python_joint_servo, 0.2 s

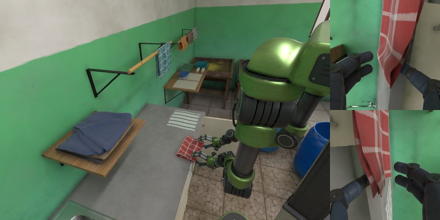R joints -4 -5 68 49 -35 -72, 531 -56 927, 74 67 -10, 7 6 100, 28, tips 0 -23 144, 12 22 146, -12 23 146. L joints -54 -4 66 -50 -65 105, 449 82 927, 88 47 -9, -8 -4 -100, 37, tips 0 27 145, 12 -27 147, -12 -27 147. Torso joints 843. Base. Camera -87 647 1838, 69 -46 -56, -58 -81 -5
right.servo_j([-0.069, -0.093, 1.191, 0.848, -0.618, -1.256])
right.gripper.move(0.028)
right.move_thumb(0.000, -0.023, 0.144)
right.move_index(0.012, 0.022, 0.146)
right.move_middle(-0.012, 0.023, 0.146)
left.servo_j([-0.937, -0.067, 1.156, -0.880, -1.142, 1.837])
left.gripper.move(0.037)
left.move_thumb(0.000, 0.027, 0.145)
left.move_index(0.012, -0.027, 0.147)
left.move_middle(-0.012, -0.027, 0.147)
torso.move(0.843)
base.move(0.000, 0.000, 0.000)

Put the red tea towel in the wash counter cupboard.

right.servo_j([-0.066, -0.089, 1.178, 0.859, -0.615, -1.272])
right.gripper.move(0.024)
right.move_thumb(0.000, -0.023, 0.145)
right.move_index(0.012, 0.021, 0.147)
right.move_middle(-0.012, 0.022, 0.147)
left.servo_j([-0.939, -0.062, 1.139, -0.884, -1.135, 1.848])
left.gripper.move(0.029)
left.move_thumb(0.000, 0.024, 0.145)
left.move_index(0.012, -0.024, 0.147)
left.move_middle(-0.012, -0.024, 0.147)
